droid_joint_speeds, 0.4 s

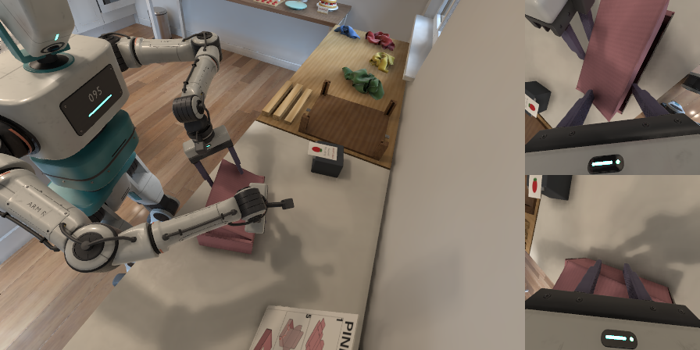R joints 75 23 -72 59 92 -72 27, 622 -67 59, 11 48 -87, 10 -88 -47, 52. L joints 97 13 -94 99 77 -86 28, 482 -1 123, 33 1 -94, -81 -52 -29, 91. Torso joints 362. Base. Camera 636 -482 740, -5 64 -77, 98 16 8

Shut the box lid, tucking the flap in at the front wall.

[0.00, 0.00, 0.00, 0.01, 0.00, 0.00, 0.00, 0.59, -0.15, -0.09, 0.12, -0.51, 0.48, -0.14, -0.46, 0.30, 0.000, 0.000, 0.000, 0.000]
